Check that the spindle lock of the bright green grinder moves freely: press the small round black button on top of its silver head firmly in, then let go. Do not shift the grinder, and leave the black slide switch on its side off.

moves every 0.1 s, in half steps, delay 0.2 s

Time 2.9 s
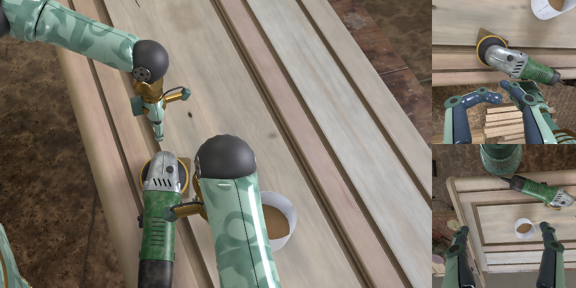C554 R519671334500600500464500593083t500450596i500549597e524638272 L498705397513599489532485406000t500500596i500493572e431650408

hold
hold
L498498498
R499500496
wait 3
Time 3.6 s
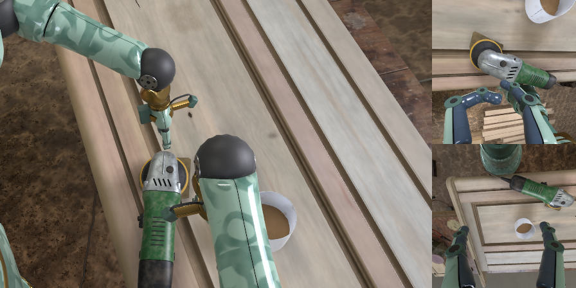C554 R519671334500600500464500593083t500451596i500549597e524638272 L502707394515598487532483407000t500500596i500493572e435648407

hold
hold
L497496495
hold
L497498495
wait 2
L503508495
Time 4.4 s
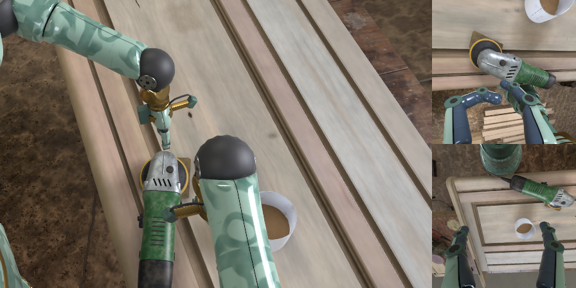C554 R519672334500600500464500593083t500450596i500549597e524638272 L502707394515598487532483407000t500500596i500493572e435648407

L508520491
L512536490e534490495
L513546488e542490492
L510544492e538490492
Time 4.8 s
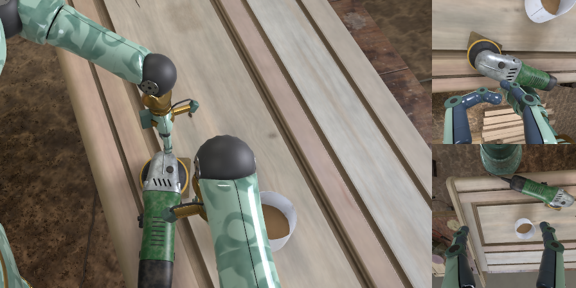C554 R519672334500600500464500593083t500450596i500549597e524638272 L503710393515598487532483407000t500500596i500493572e436648407

L505536497
L502526500
L500520500e519500496
L500516500e517496495
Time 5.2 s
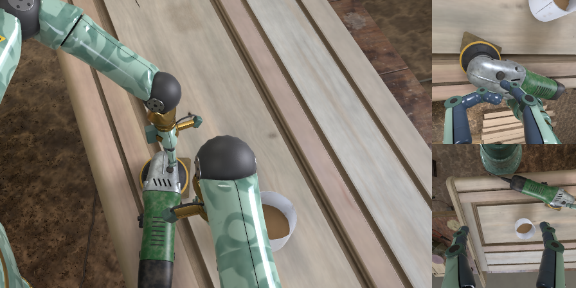C554 R519672334500600500464500593083t500450596i500549597e524638272 L505718392514598487532483407000t500500596i500493572e443646406

L498512500e515494495
L498510500e513498497
L498508498e511502498
L498510498e508506500
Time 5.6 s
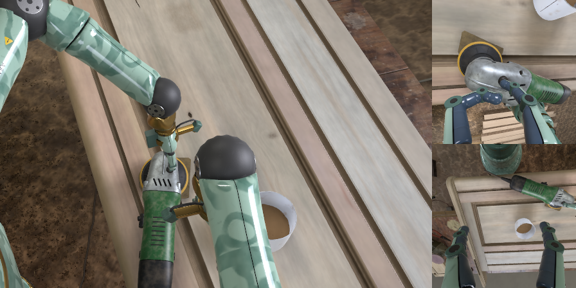C554 R519671334500600500464500593083t500451596i500549597e524638272 L505722393515598487532483407000t500500596i500493572e446646405

L498510500t500500501e508508500
L498508500e504508501
L496506499
hold
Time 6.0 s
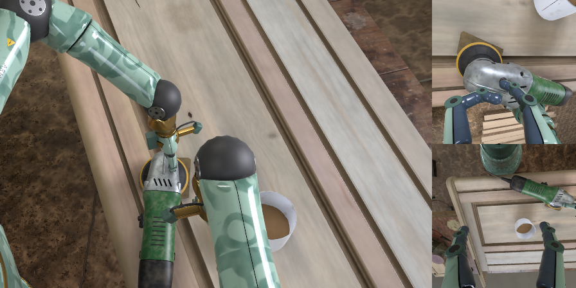C554 R519672334500600500464500593083t500450596i500549597e524638272 L506723393515598487532483407000t500499596i500493572e447646405

hold
hold
Lt500502502
hold
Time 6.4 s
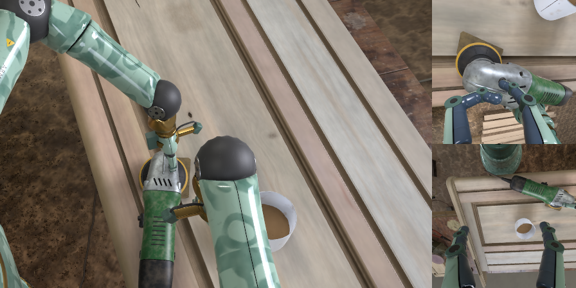C554 R519672334500600500464500593083t500451596i500549597e524638272 L506723393515598487532483407000t500499595i500493572e447647405

hold
Lt500503503
hold
Lt500504503
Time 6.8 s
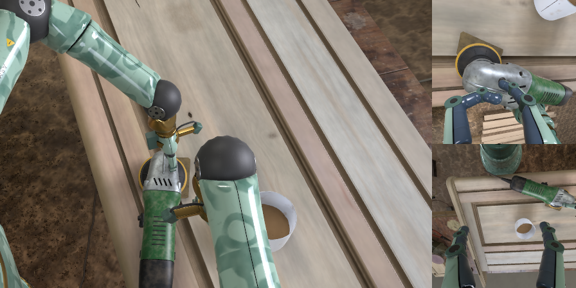C554 R519672334500600500464500593083t500450596i500549597e524638272 L506724393515598487532483407000t500498595i500493572e447647405

hold
L496502499t500505503
L496498497
L496492497
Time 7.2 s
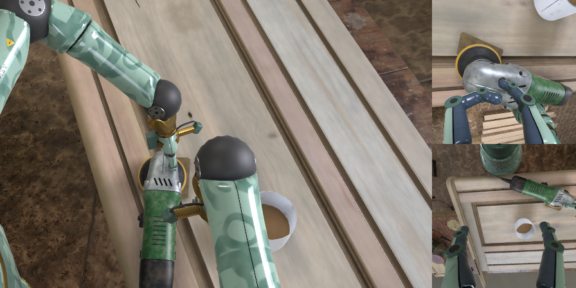C554 R519672334500600500464500593083t500450596i500549597e524638272 L506723393515598487532483407000t500499596i500493572e447647405

L495488495
L495482495t500504502
L497472495t500500499
L497460493t500498498
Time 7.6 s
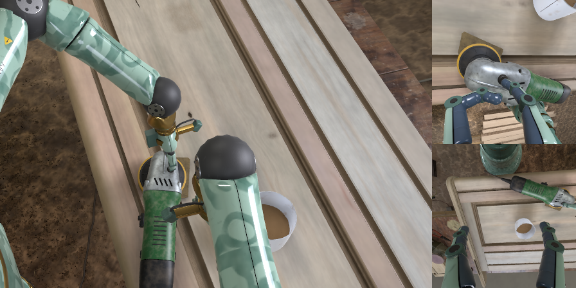C554 R519672334500600500464500593083t500450596i500549597e524638272 L505722393515598487532483407000t500502599i500493572e446646405

L496448491t500497498
L493436493
L491428494
L491428496
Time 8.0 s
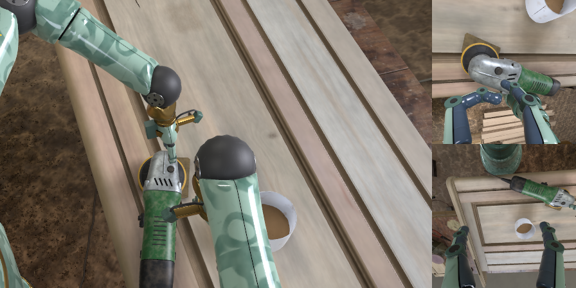C554 R519671334500600500464500593083t500450596i500549597e524638272 L505713392515598487532483407000t500501597i500493572e443643405

L492436498
L492452498
L494468499
L496482499
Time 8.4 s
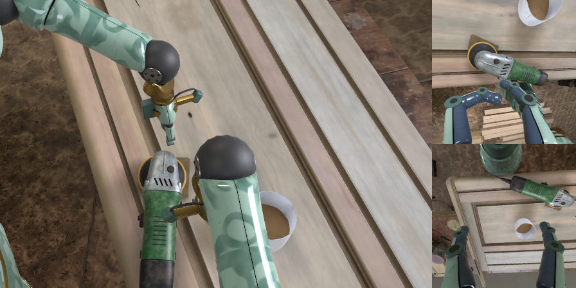C554 R519671334500600500464500593083t500451596i500549597e524638272 L503699392515598487532483407000t500500597i500493572e437639405

hold
hold
hold
hold
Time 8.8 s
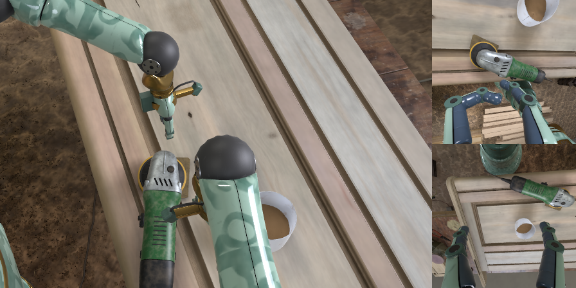C554 R519672334500600500464500593083t500451596i500549597e524638272 L503696392515598487532483407000t500500597i500493572e435638404

hold
hold
hold
hold
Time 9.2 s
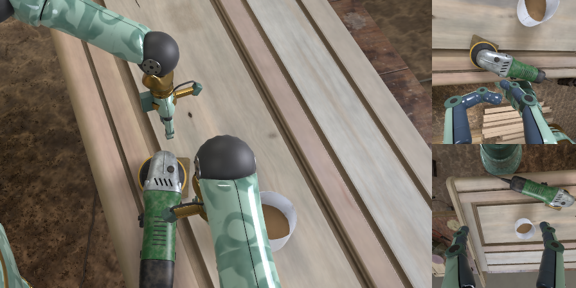C554 R519672334500600500464500593083t500450596i500549597e524638272 L503696392515598487532483407000t500500597i500493572e435638404

hold
hold
hold
hold
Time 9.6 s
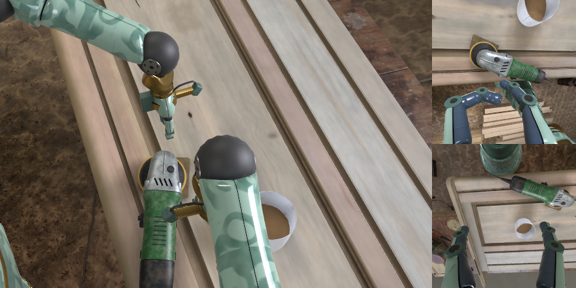C554 R519672334500600500464500593083t500450596i500549597e524638272 L503696392515598487532483407000t500500597i500493572e435638404

done
